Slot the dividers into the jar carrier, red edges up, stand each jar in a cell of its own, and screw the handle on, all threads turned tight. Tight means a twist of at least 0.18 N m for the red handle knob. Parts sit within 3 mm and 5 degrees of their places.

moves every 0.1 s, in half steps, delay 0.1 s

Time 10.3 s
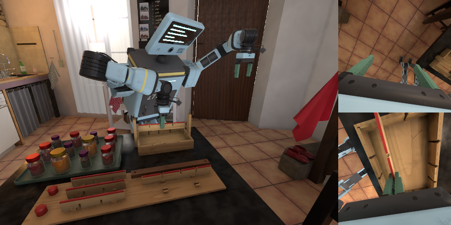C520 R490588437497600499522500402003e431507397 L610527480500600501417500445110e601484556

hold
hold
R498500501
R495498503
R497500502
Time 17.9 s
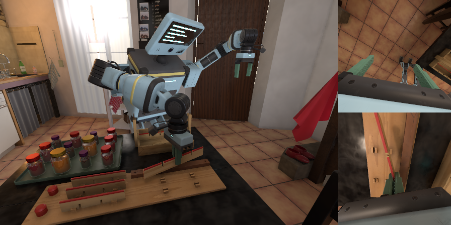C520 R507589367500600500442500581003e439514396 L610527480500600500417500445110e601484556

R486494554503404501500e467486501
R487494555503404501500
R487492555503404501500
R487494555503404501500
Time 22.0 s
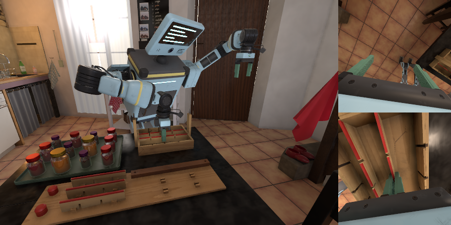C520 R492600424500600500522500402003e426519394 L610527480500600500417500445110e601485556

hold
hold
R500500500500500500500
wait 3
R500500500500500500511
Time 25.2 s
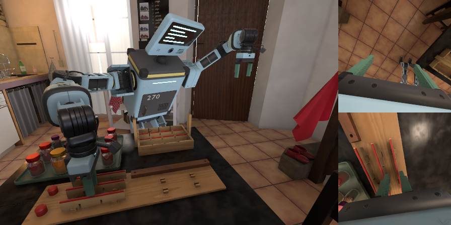C520 R444590336500600500522500403026e401523398 L610527480500600500417500445110e601485556

hold
R502500499
hold
R502504499
R504520492
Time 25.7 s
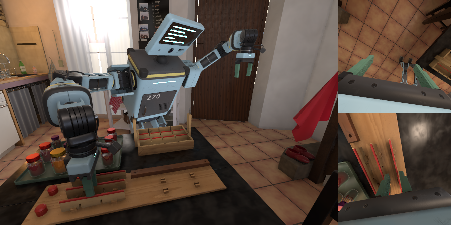C520 R444590335500600499523499403026e401523398 L610527480500600500417500445110e601485556

R505538487500502500500
R503546491
R501542497500500500474e513512494
R500524500
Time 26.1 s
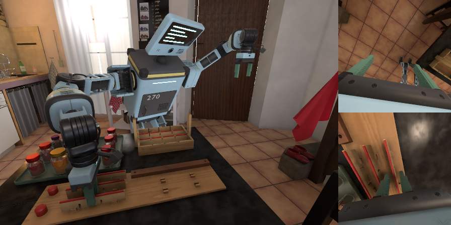C520 R445597334500600500522500402026e404527397 L610527480500600500417500445110e601485556

R500504500500500500500
hold
R500494500
R500476500
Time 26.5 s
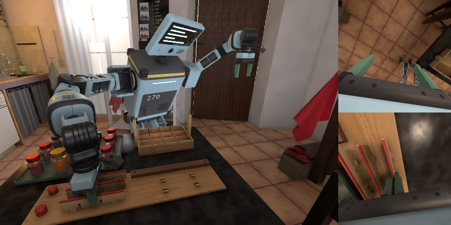C520 R445600334500600500522500402003e405527397 L610527480500600500417500445110e601485556

R503454505500502500500
R517438525500512500500
R533438550500522500500
R548462576501534502500
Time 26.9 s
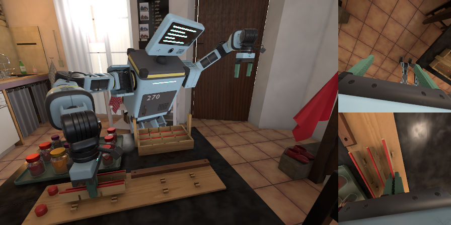C520 R447591336500600500518500402003e403523398 L610527480500600500417500445110e601485556

R560486594501546502500
R566498603501548502500e490480507
R565500601501548502500
R566500603501548502500
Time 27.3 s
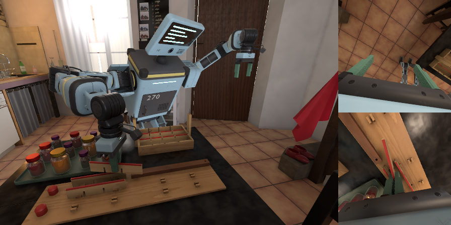C520 R459586355499600500488500401003e398518400 L610526480500600500417500445110e601485556

R565500601501548502500
R567498600500548500500e525482495
R568498601502548499500e534478493
R566498603503548501500e545480491
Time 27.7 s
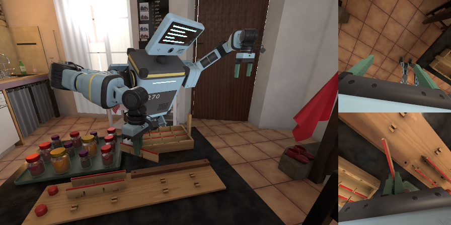C520 R472585378498600500453499412003e402515399 L610527480500600501417500445110e601485556

R566498603501548502500e556480490
R567498600501548502500e562480491
R565498601502548499500e569482494
R566498603502548499500e575482496
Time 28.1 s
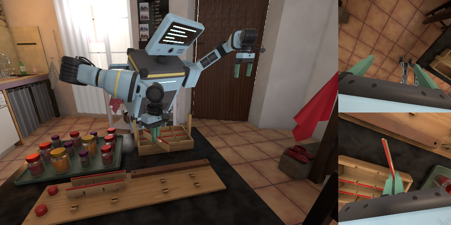C520 R486585400497600502425499434003e414510397 L610527480500600501417500445110e601485556

R565498601502546499500e583482501
R564498599503546501500e587480506
R559500588503542501500
R539512560500530500500
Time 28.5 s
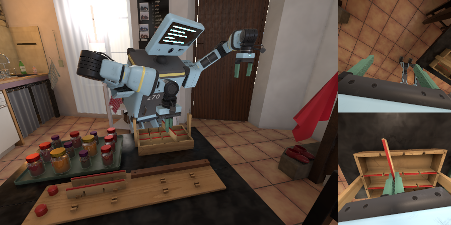C520 R500585423498600504407500464003e432506398 L610527480500600501417500445110e601485556

R520520532500516500500
R508514512502506499500
hold
hold
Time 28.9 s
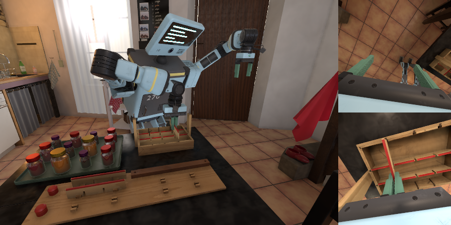C520 R506587432498600505402500478003e441506399 L610527480500600501417500445110e601485556

hold
R500504500
R497508499
R497514499
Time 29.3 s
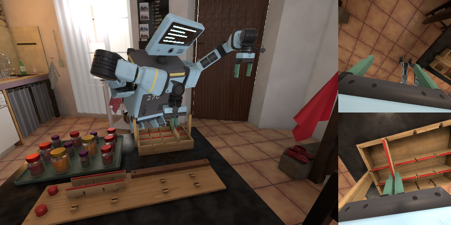C520 R506588432499600505402500478003e441506399 L610527480500600500417500445110e601485556

R500516500
R502512499
R502504496497500499500
R501504497493500497500
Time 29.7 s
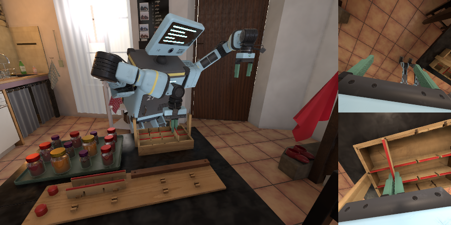C520 R506591432499600505402500478003e442508398 L610527480500600500417500445110e601485556

R499506498491500497500
R500510500492500498500
R500514500
R500522500
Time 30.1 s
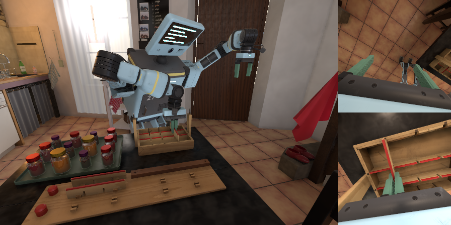C520 R506592432500600500402500478003e443507399 L610527480500600500417500445110e601485556

R500528500
R498530501e509510499
R498528501
R500520500
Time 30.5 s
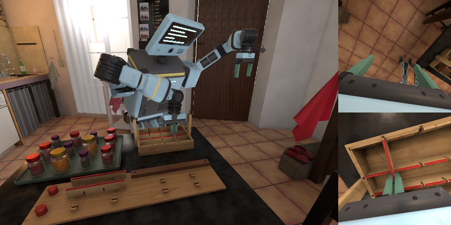C520 R506598432500600500402500478003e444510398 L610527480500600500417500445110e601485556

R500516500
R500508500
hold
hold
R500500500500500500500
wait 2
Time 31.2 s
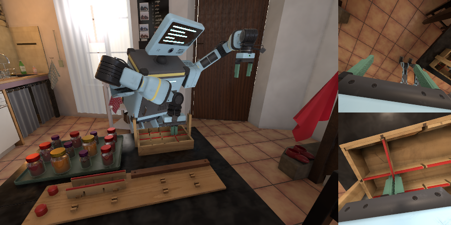C520 R506600432500600500402500478003e445511398 L610527480500600500417500445110e601485556

hold
R500500500500500500511
hold
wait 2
R500492500
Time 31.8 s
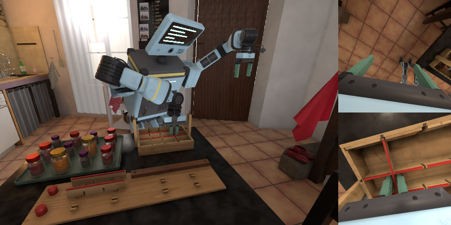C520 R506600432500600500402500478014e445511398 L610527480500600500417500445110e601485556

R500472500
R494448492500498500500
R480428475500492500500
R461432451500478500512
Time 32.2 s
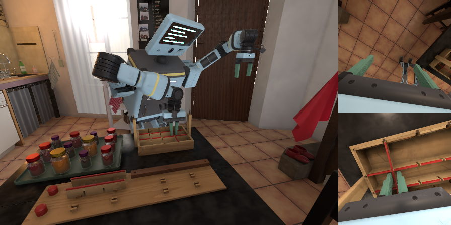C520 R505592430500600500403500477014e443508398 L610527480500600500417500445110e601485556

R440466424501460502500e407492496
R428494406501446502500
R423506400501444502500
R422508401498446501500
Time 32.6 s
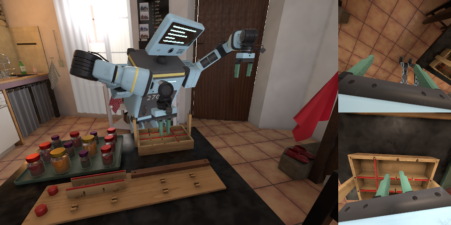C520 R492586413500600500415501447026e423506397 L610527480500600500417500445110e601485556

R422506401498446501500e410524511
R422506401501446502500e423520515
R423506400501446502500e431522516
R426508403500446500500e447522515
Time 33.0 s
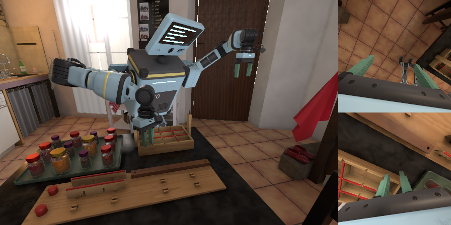C520 R475587391500600500442501418026e403512399 L610526480500600500417500445110e601485556

R423508403500446500500e454520515
R424506401498446501500
R424506401498446501500
R426506403500448500500
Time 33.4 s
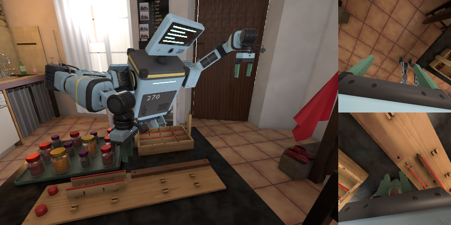C520 R459589369500600500479500402026e392517402 L610527480500600500417500445110e601485556

R427506405500448500500
R434506415500452500500e503506498
R449502433498464501500
R470500457498476501500
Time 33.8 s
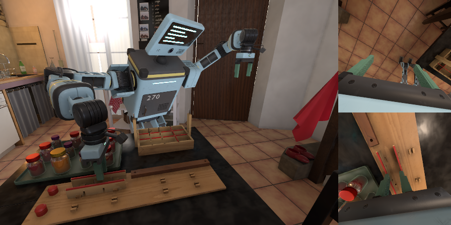C520 R444590349500600501515501401026e390520403 L610526480500600500417500445110e601485556

R487502482
hold
hold
R506518498
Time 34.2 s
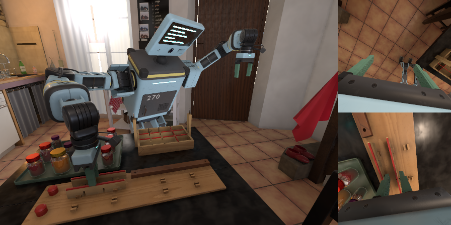C520 R441590345500600500522500403026e392521402 L610527480500600500417500445110e601485556

R511538495
R507546495
R503540498498500501474
R500524500
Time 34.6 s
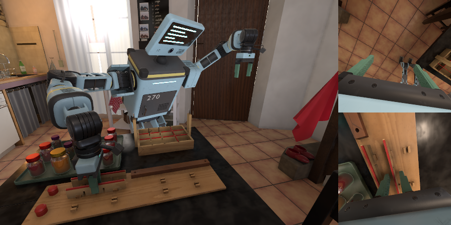C520 R443598345500600500522500402026e394523401 L610527480500600500417500445110e601485556

hold
hold
R500496500
R500474500
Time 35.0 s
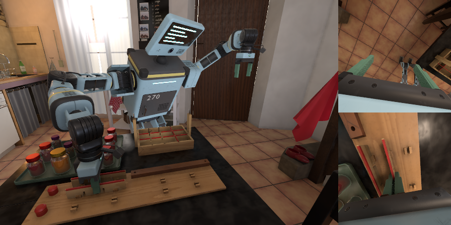C520 R443600345500600500522500402003e394524401 L610527480500600500417500445110e601485556

R503450505500504500500
R524436525500516500500
R549440549500530500500e497466507
R570462573500544500500
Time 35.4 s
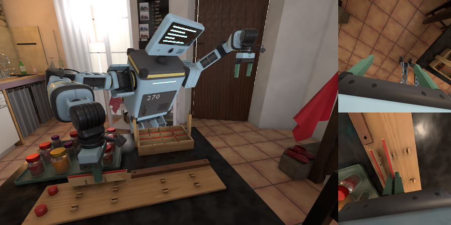C520 R446589348500600499514499401003e393521402 L610527480500600500417500445110e601485556

R581486590501556502500
R587498593501560502500
R589500594501560502500e538478488
R590500598501560502500e549478486
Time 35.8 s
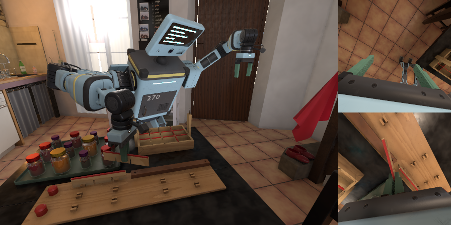C520 R464586368498600500473499404003e396516401 L610526480500600500417500445110e601485556

R587498601500562500500e552474488
R570500608500562500500
R552496617502562499500
R540496625503562501500
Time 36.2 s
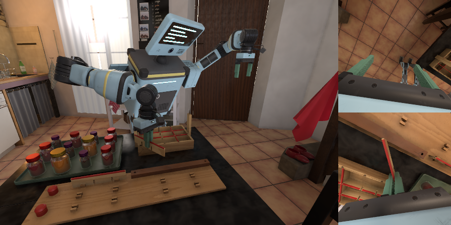C520 R480585391498600501433499426003e406511399 L610527480500600501417500445110e601485556

R534498627503562501500
R534498627502560499500e550472499
R532500619502556499500e559472501
R522510584503542501500e550484499
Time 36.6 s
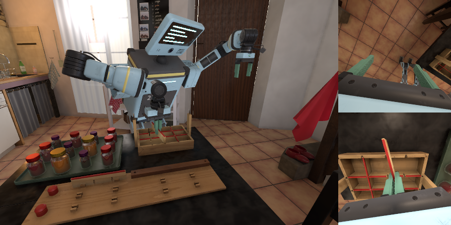C520 R487585419498600503407500462003e416506398 L610526480500600500417500445110e601485556

R513520547503524501500
R506516520502512499500
hold
hold
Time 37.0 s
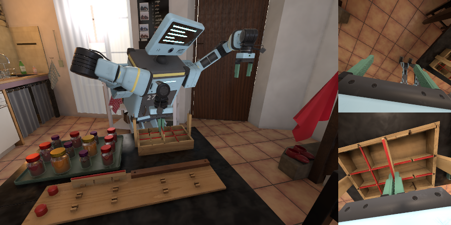C520 R489588429499600505402500479003e424504398 L610527480500600501417500445110e601485556

hold
R501498497
R502498496
R502502496
R502506499
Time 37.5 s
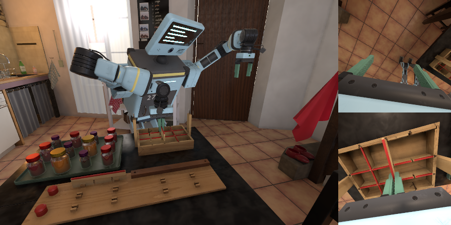C520 R489588428499600505402500478003e424504398 L610527480500600500417500445110e601485556

R500512500
R500516500
R499512498
R499506496
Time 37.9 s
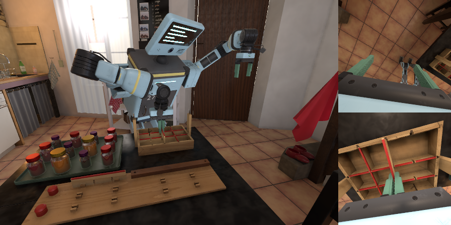C520 R489590428499600505402500478003e424506398 L610527480500600500417500445110e601485556

R501504497494500499500
R500506500489500498500
R500510500
R500514500
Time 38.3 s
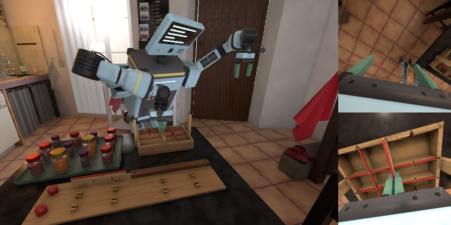C520 R489592428500600500402500478003e425506398 L610527480500600500417500445110e601485556

R500522500
R500528500
R498530501e513510498
R498528501e514506500
